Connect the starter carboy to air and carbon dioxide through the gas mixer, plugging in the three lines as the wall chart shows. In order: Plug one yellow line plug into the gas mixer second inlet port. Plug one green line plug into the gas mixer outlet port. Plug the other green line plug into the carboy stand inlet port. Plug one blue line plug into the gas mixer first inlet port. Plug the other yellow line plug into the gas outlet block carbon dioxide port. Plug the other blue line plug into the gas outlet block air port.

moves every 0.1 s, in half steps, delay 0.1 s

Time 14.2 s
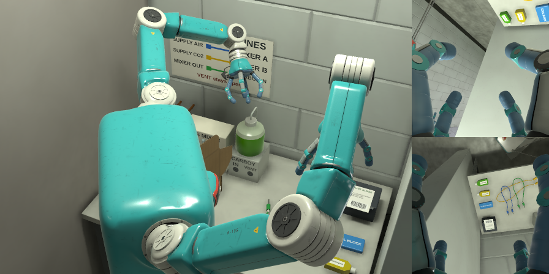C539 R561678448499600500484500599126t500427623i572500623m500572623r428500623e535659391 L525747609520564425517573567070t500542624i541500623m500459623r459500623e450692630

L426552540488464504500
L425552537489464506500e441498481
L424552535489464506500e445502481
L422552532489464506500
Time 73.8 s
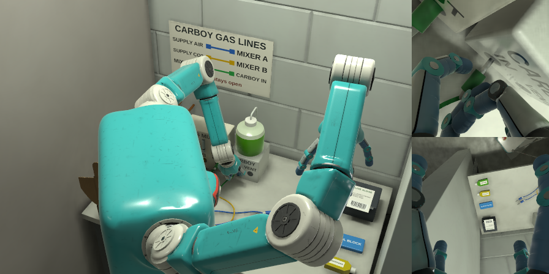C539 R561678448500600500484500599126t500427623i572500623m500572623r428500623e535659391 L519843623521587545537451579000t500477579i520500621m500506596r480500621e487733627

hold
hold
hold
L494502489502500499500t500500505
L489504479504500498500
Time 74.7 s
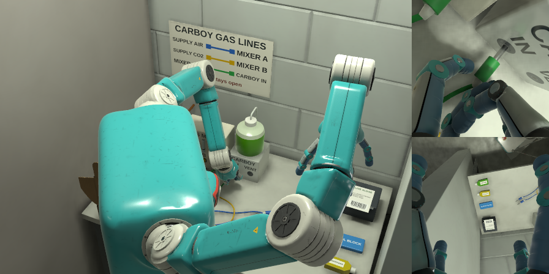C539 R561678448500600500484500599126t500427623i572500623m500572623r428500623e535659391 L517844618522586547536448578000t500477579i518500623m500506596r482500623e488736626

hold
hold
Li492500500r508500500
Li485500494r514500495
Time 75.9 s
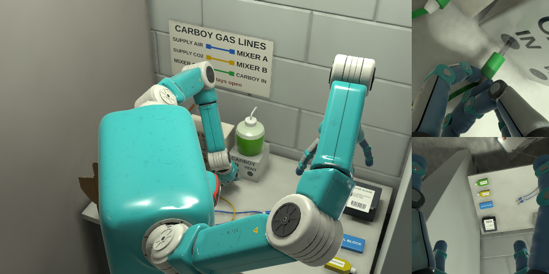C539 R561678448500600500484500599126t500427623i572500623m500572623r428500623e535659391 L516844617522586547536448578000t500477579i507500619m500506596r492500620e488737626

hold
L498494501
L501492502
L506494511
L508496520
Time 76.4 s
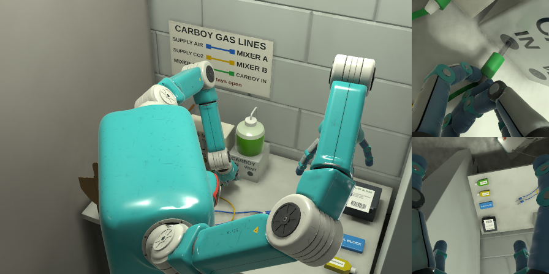C539 R561678448500600500484500599126t500427623i572500623m500572623r428500623e535659391 L516844618522586547536448578000t500477580i507500619m500506596r492500620e488737626

L513496529
L515496537
L517494541
L517494536
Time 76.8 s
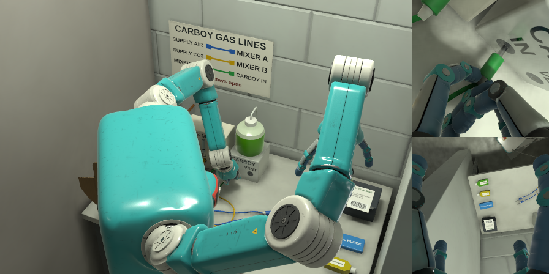C539 R560678448500600500484500599126t500427623i572500623m500572623r428500623e535659391 L517844620521586545536450578000t500477579i508500619m500506596r493500619e487736626

L518492538
L518492538
hold
hold
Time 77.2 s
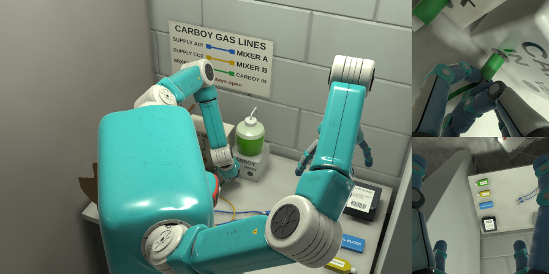C539 R560678448500600500484500599126t500427623i572500623m500572623r428500623e535659391 L519845622521587545536450579000t500477580i508500619m500506596r493500619e487735627

L506490512
L502492504
L499492498
L497492495
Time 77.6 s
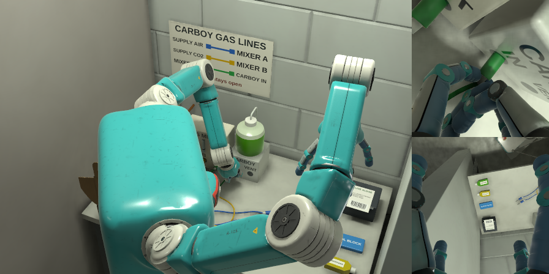C539 R561678448500600500484500599126t500427623i572500623m500572623r428500623e535659391 L519844622521586546536449578000t500477580i508500619m500506596r493500620e487735627

hold
hold
hold
hold
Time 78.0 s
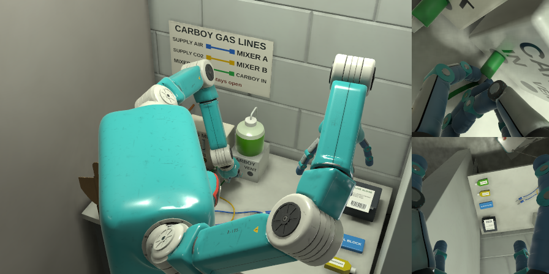C539 R561678448499600500484500599126t500427623i572500623m500572623r428500623e535659391 L518844622522586547536448578000t500477580i508500619m500506596r493500620e487736627

Li508500500r492500500
hold
Li508500499r492500499
Li509500500r490500500
Li506500503r493500503
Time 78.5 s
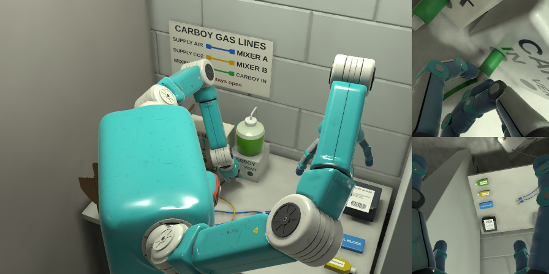C539 R561678448500600500484500599126t500427623i572500623m500572623r428500623e535659391 L518844621522586547536448578000t500477580i514500619m500506596r486500619e487735627

Li503500503r497500503
L497498499i499500503r500500503
Li498500502
hold
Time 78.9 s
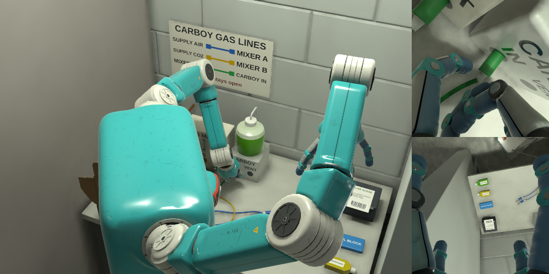C539 R561678448499600500484500599126t500427623i572500623m500572623r428500623e535659391 L518844622522586547535448578000t500477579i520500622m500506596r480500622e487735627

hold
hold
L497488490500502500500
L494476480500506500500
L496468471500514500500
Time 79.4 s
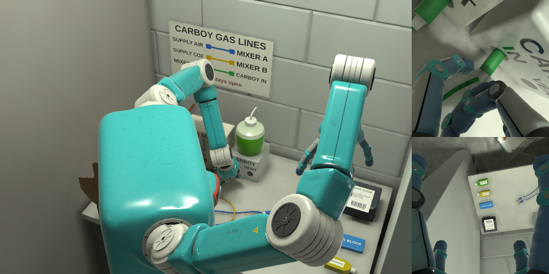C539 R561678448499600500484500599126t500427623i572500623m500572623r428500623e535659391 L518843621522586547536448578000t500477580i518500623m500506596r481500623e487735627

L499466460500524500500
L506468452498532501500
L516472449498534501500e517482498
L524478447498534501500
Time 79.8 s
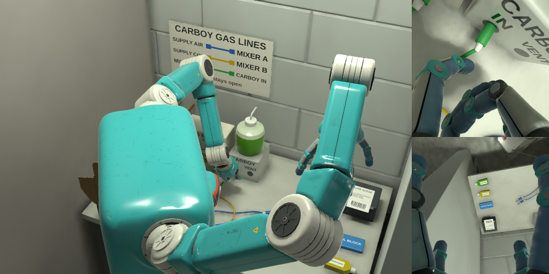C539 R561678448500600500484500599126t500427623i572500623m500572623r428500623e535659391 L519836611530586541551449569000t500477579i518500623m500507596r481500623e488731627

L530484444499534503500
L534490444499536503500
L537496445498536501500
L539502446498536501500
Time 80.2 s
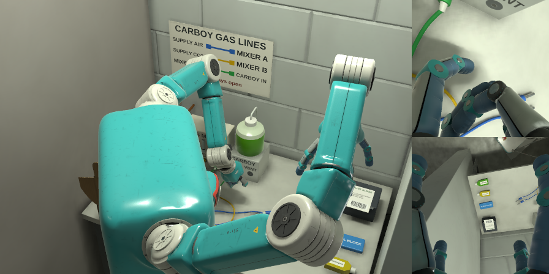C539 R561678448500600500484500599126t500427623i572500623m500572623r428500623e535659391 L525833600537587533566450556000t500477580i518500623m500506596r481500623e493730625

L541506449498534501500
L541510454498534501500
L539516457498534501500
L534520462499536503500
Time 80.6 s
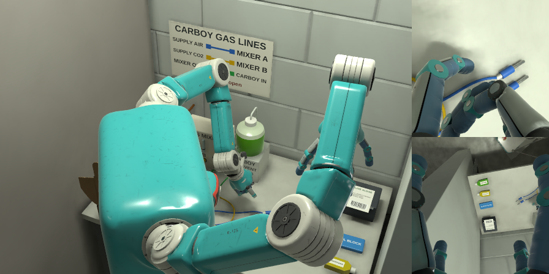C539 R561678448500600500484500599126t500427623i572500623m500572623r428500623e535659391 L535835589544587521579451537000t500477579i518500623m500506596r481500623e500732621

L532520466499536503500
L526522473498532501500
L519526481498528501500
L512524489500518500500
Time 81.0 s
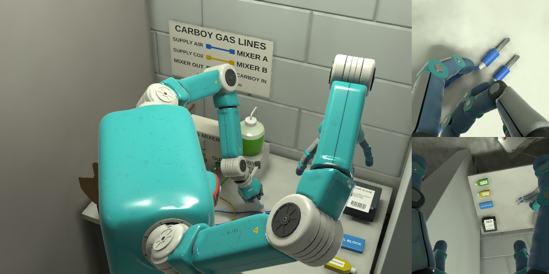C539 R561678448500600500484500599126t500427623i572500623m500572623r428500623e535659391 L542840581546588509587453515000t500477579i518500623m500506596r481500623e506734616

L503518494
L500510496
hold
hold
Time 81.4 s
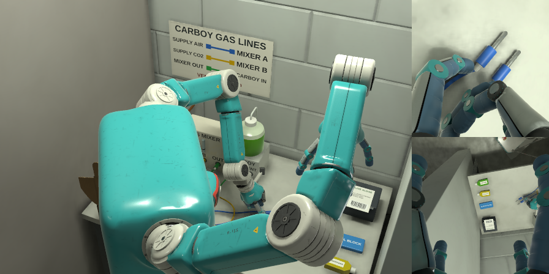C539 R561678448500600500484500599126t500427623i572500623m500572623r428500623e535659391 L544845579546588505588453508000t500477580i518500623m500506596r481500623e507737614

L498496501
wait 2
L508504503498502501500
L516510505
L519514506499502498500
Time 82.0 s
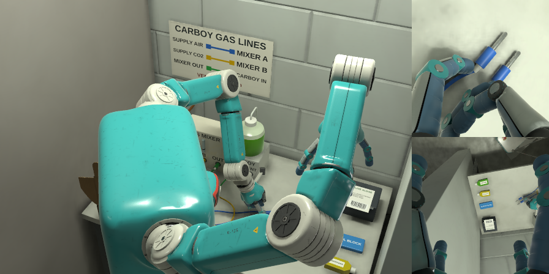C539 R561678448500600500484500599126t500427623i572500623m500572623r428500623e535659391 L544846579546588505588453508000t500477579i518500623m500506596r481500623e507738614

L517514502
L513514502
L508512503
L503508501
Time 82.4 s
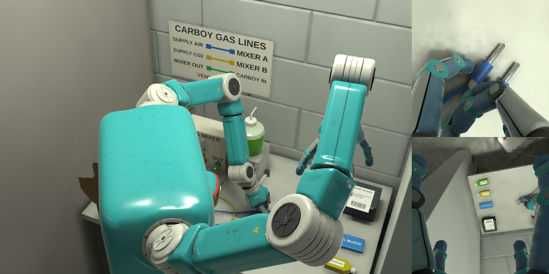C539 R561678448500600500484500599126t500427623i572500623m500572623r428500623e535659391 L549850580547588504588453508000t500477580i518500623m500506596r481500623e508741612

L500504500
hold
hold
hold
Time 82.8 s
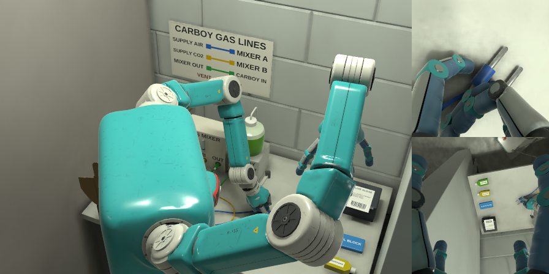C539 R561678448500600500484500599126t500427623i572500623m500572623r428500623e535659391 L549851581547588504588453508000t500477579i518500623m500507596r481500623e508741612

Li489500498r510500500
Li486500495r513500495
Li486500494r514500494
Li485500492r516500491
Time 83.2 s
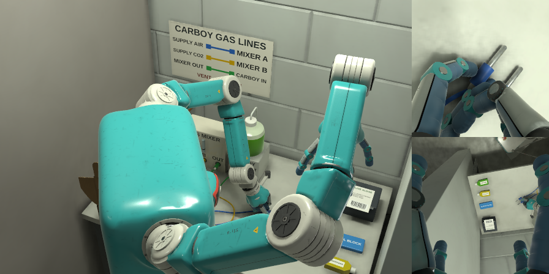C539 R561678448500600500484500599126t500427623i572500623m500572623r428500623e535659391 L549851581547588504588453508000t500477580i511500622m500506596r487500623e508741612

Li484500490r516500490
hold
hold
hold
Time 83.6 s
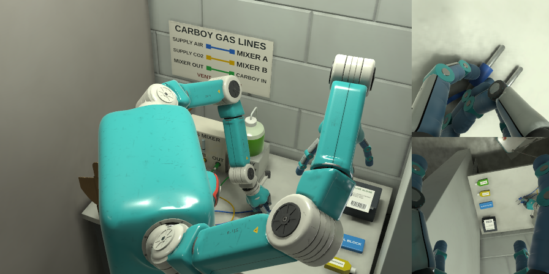C539 R561678448500600500484500599126t500427623i572500623m500572623r428500623e535659391 L549851581547588504588453508000t500477579i510500621m500506596r489500621e508741612

hold
L496484502500498500500
L491468505500494500500
L476460510500486500500e495470516
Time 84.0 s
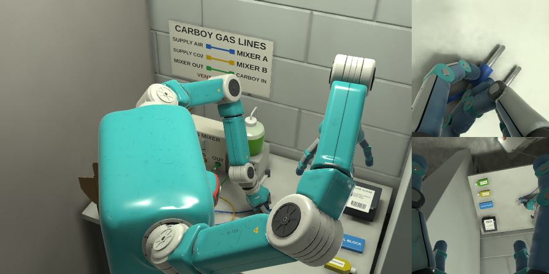C539 R561678448499600500484500599126t500427623i572500623m500572623r428500623e535659391 L549849581547588505588453509000t500477579i510500621m500506596r489500621e508740612

L459458517500476500500e485470523
L443458525500470500500e469476532
L429462532501468502500e452484538
L417470541501468502500e444486540
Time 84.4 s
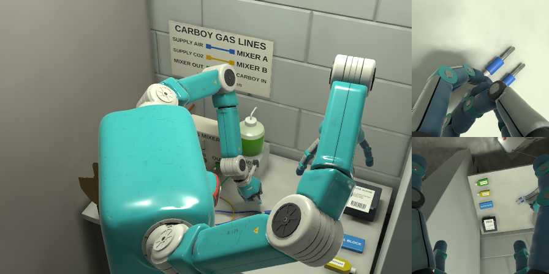C539 R561678448499600500484500599126t500427623i572500623m500572623r428500623e535659391 L539840586545588513585453525000t500477580i504500617m500506596r495500618e505734617

L410476544500468500500e441488538
L407482546500470500500e437490535
L408488548500472500500e437490530
L409492550500474500500
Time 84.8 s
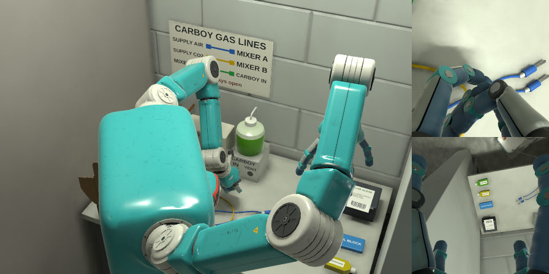C539 R561678448499600500484500599126t500427623i572500623m500572623r428500623e535659391 L519836596541588523577453544000t500477579i504500617m500507596r495500618e491731626

L410494551500474500500
L410496551500474500500
L410500553500474500500
L414502556500472500500
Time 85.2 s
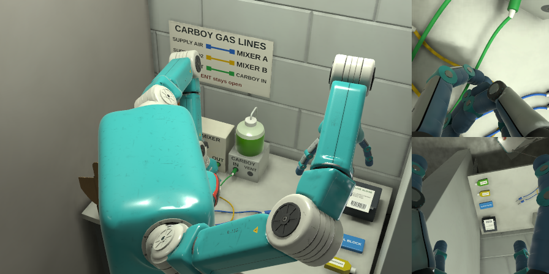C539 R561678448499600500484500599126t500427623i572500623m500572623r428500623e535659391 L499835607535589530567453558000t500477580i504500617m500506596r495500618e477729631

L415506558500472500500
L420508559501472502500
L425510559503470501500
L437512557502470499500e477494503
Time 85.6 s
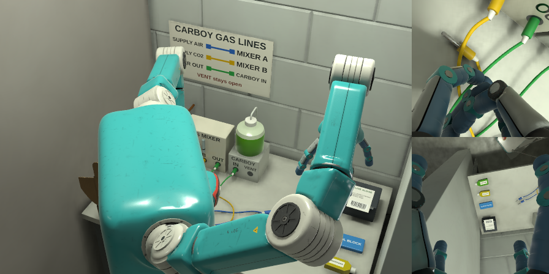C539 R561678448500600500484500599126t500427623i572500623m500572623r428500623e535659391 L481837620528588538553453571000t500477579i504500617m500506596r495500618e465726634

L452512554500472500500e485496501
L469512548500478500500e491500500
L479514542500484500500
L492512533500492500500
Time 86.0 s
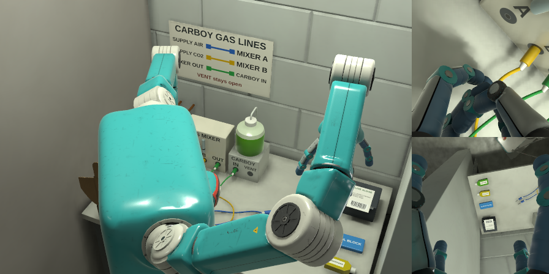C539 R561678448500600500484500599126t500427623i572500623m500572623r428500623e535659391 L472840632521588542538453579000t500477579i504500617m500506596r495500618e461725634

L500508522500496500500
L501502511
hold
hold
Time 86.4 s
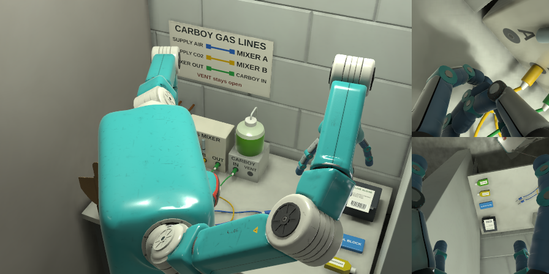C539 R561678448500600500484500599126t500427623i572500623m500572623r428500623e535659391 L471842636519588543536453581000t500477579i504500617m500506596r495500618e461725634

L500498500
Li508500506r494500505
Li514500505r487500505
Li514500505
Li509500502
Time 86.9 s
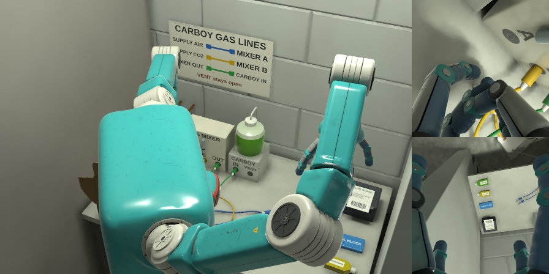C539 R561678448500600500484500599126t500427623i572500623m500572623r428500623e535659391 L471842636519588543536453581000t500477579i512500622m500506596r488500622e461725634

Lr496500501
hold
hold
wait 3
L497488490500502500500
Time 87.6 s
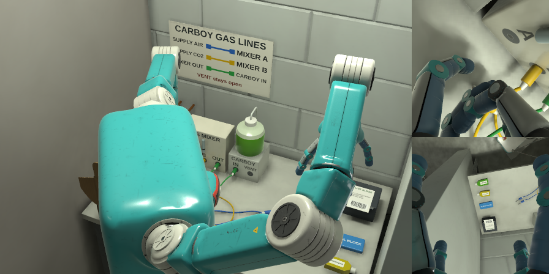C539 R561678448500600500484500599126t500427623i572500623m500572623r428500623e535659391 L471842636519588543536453581000t500477579i518500623m500506596r482500623e461725634

L498478479500504500500
L506470468500512500500
L517468459500522500500
L533470451500528500500
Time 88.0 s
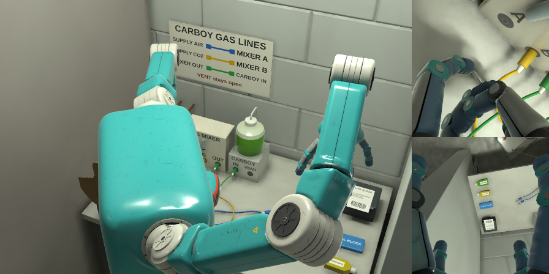C539 R561678448500600500484500599126t500427623i572500623m500572623r428500623e535659391 L472837631522588541542453578000t500477579i518500623m500506596r482500623e460723634

L547476442500532500500
L562482436500532500500
L571486436500530500500e543514496
L575490441500528500500e551516494
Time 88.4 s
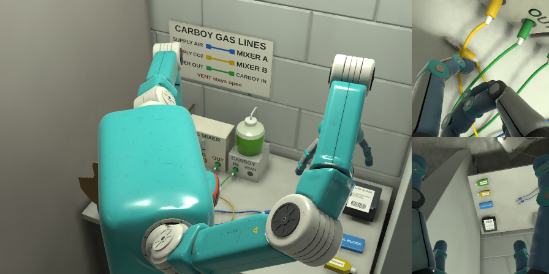C539 R561678448500600500484500599126t500427623i572500623m500572623r428500623e535659391 L486833616532588535560453565000t500477579i518500623m500506596r482500623e465723634

L580494441500528500500e554518492
L581498442499528498500e556524487
L581502442499528498500
L580504445500526500500
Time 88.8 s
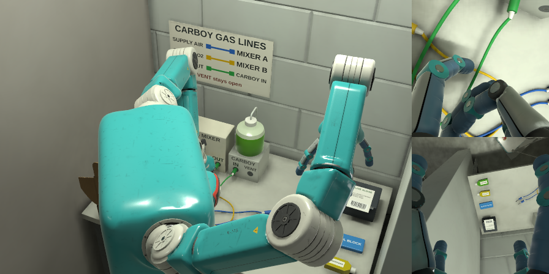C539 R561678448500600500484500599126t500427623i572500623m500572623r428500623e535659391 L502832605538588528571453552000t500477579i518500623m500507596r482500623e475726632

L582508446500526500500
L583510448500526500500
L582512449500526500500
L578514451500528500500
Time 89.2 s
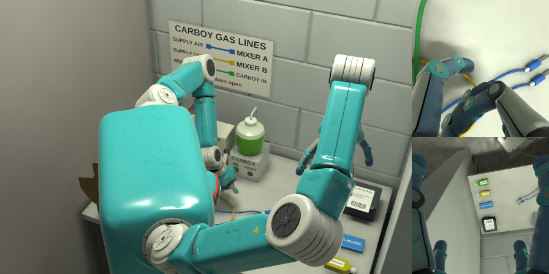C539 R561678448500600500484500599126t500427623i572500623m500572623r428500623e535659391 L520835593542588520580453537000t500477580i518500623m500506596r482500623e488731627

L574516455497528499500
L564518462499528498500
L553520468500528500500
L543520475500524500500
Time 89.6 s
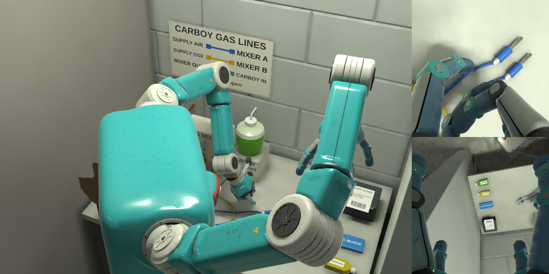C539 R561678448500600500484500599126t500427623i572500623m500572623r428500623e535659391 L536839583546588511586453519000t500477579i518500623m500506596r482500623e500734621

L533520481500518500500e528510476
L520520487500512500500e521512480
L512516494
L504508498
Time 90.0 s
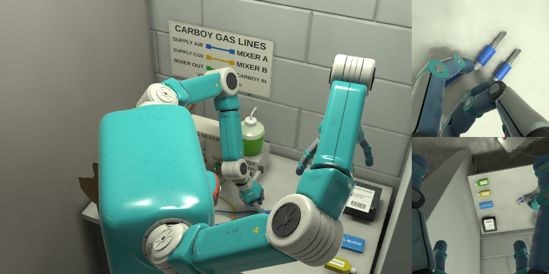C539 R561678448500600500484500599126t500427623i572500623m500572623r428500623e535659391 L543844579546589505588453509000t500477579i518500623m500506596r482500623e506736615

hold
hold
L507506501499502498500
L515514503
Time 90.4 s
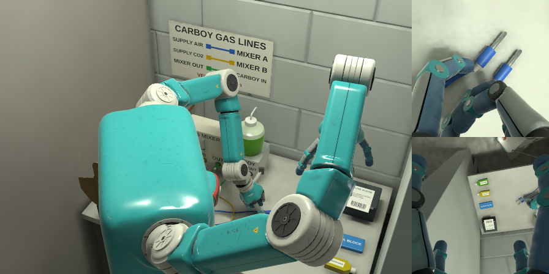C539 R561678448500600500484500599126t500427623i572500623m500572623r428500623e535659391 L543845579546588505588453509000t500477579i518500623m500506596r482500623e507737615

L518516504
L517516502
L512514501
L507512501
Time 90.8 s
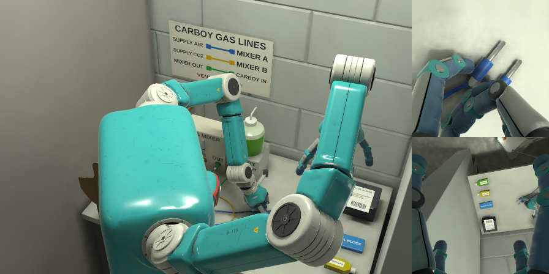C539 R561678448499600500484500599126t500427623i572500623m500572623r428500623e535659391 L547850580547588504588453508000t500477579i518500623m500507596r482500623e508741612

L504508500
L503504501
hold
hold
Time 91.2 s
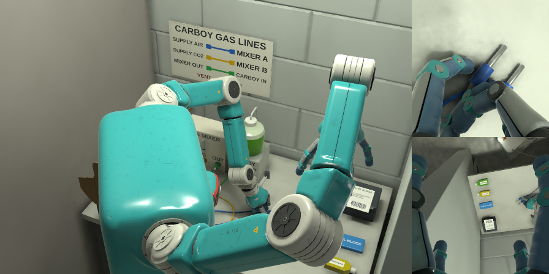C539 R561678448500600500484500599126t500427623i572500623m500572623r428500623e535659391 L548851580547588504588453508000t500477580i518500623m500506596r482500623e508742612

Li499500500r499500501
Li487500496r499500500
Li486500494r509500499
Li486500494r515500493
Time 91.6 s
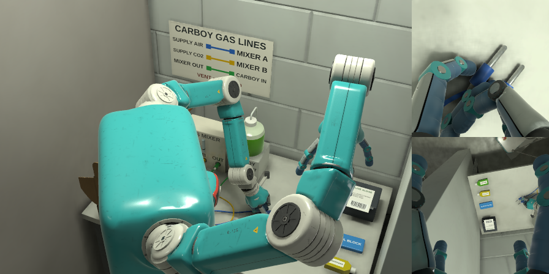C539 R561678448500600500484500599126t500427623i572500623m500572623r428500623e535659391 L548851580547588504588453508000t500477579i512500622m500506596r482500623e508742612

Li487500493r514500493
Li486500492
Lr511500494
Lr512500494
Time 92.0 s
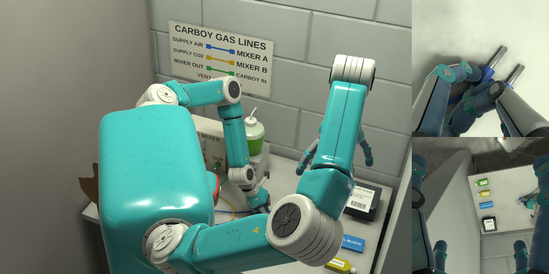C539 R561678448499600500484500599126t500427623i572500623m500572623r428500623e535659391 L548851580547588504588453508000t500477579i507500620m500506596r485500622e508742612

Li488500493
L499498498
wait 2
L497492499
L497486499
L496482502500498500500
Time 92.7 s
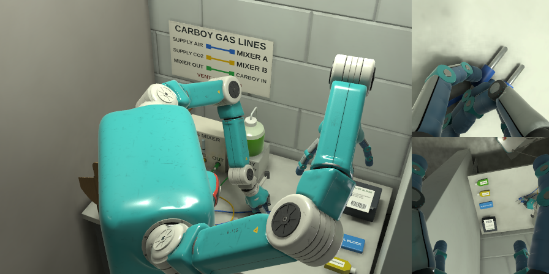C539 R561678448500600500484500599126t500427623i572500623m500572623r428500623e535659391 L548851580547588504588453508000t500477579i507500620m500506596r485500623e508741612

L495480503
L495486503500498500500
hold
hold
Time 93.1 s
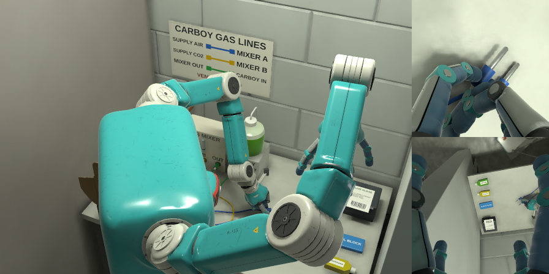C539 R561678448500600500484500599126t500427623i572500623m500572623r428500623e535659391 L548848581547588505588453509000t500477579i507500620m500506596r485500623e508739613

hold
L482478509500488500500
L462460518502474499500
L442458528502470499500
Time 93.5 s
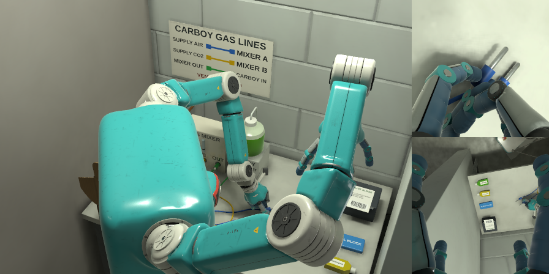C539 R561678448499600500484500599126t500427623i572500623m500572623r428500623e535659391 L546846581546588506587453513000t500477579i507500620m500506596r485500623e507738614

L425464534500468500500
L417470541500468500500
L411476546500470500500
L408482548500472500500
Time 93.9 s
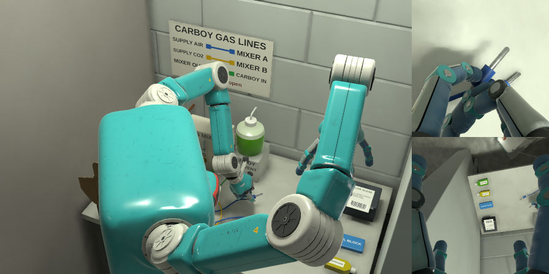C539 R561678448499600500484500599126t500427623i572500623m500572623r428500623e535659391 L529838590543588519581453535000t500477579i507500620m500506596r485500623e493733624

L408486548500472500500e439488530
L409492550500472500500e443486525
L409496550500474500500
L408498552500474500500
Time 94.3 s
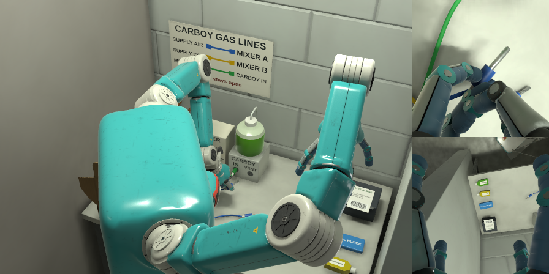C539 R561678448499600500484500599126t500427623i572500623m500572623r428500623e535659391 L511836600539588526573453550000t500477579i506500619m500506596r486500622e483731629

L411500555500474500500
L412502557500472500500
L415506558500472500500
L419508560500472500500
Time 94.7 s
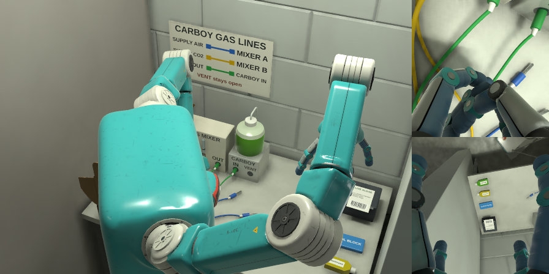C539 R561678448500600500484500599126t500427623i572500623m500572623r428500623e535659391 L489836614532588535559453565000t500477579i500500616m500507596r491500620e467727633

L426510561500470500500
L438512559501470502500
L452514554501472502500
L467512549500478500500e497502499
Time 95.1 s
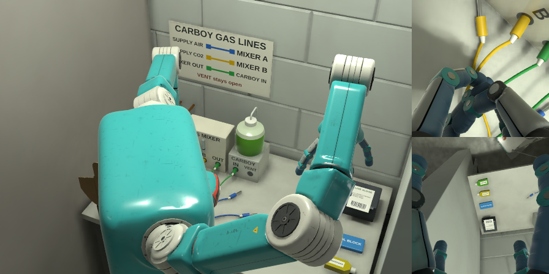C539 R561678448500600500484500599126t500427623i572500623m500572623r428500623e535659391 L475839626525588540546453575000t500477579i500500616m500506596r491500620e461726634

L480512544500484500500e500500500
L495510534500492500500e502504499
L499508523
L501504511
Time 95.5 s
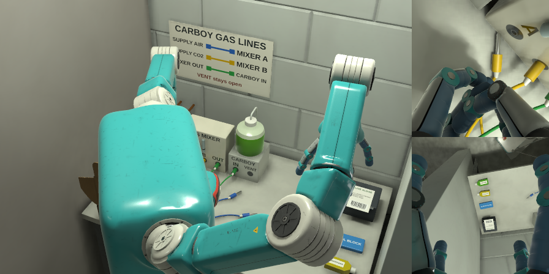C539 R561678448500600500484500599126t500427623i572500623m500572623r428500623e535659391 L470842635520588543536453580000t500477579i500500616m500506596r491500620e460726634

hold
hold
Li506500505r493500503
Li514500506r490500503
Lr491500503
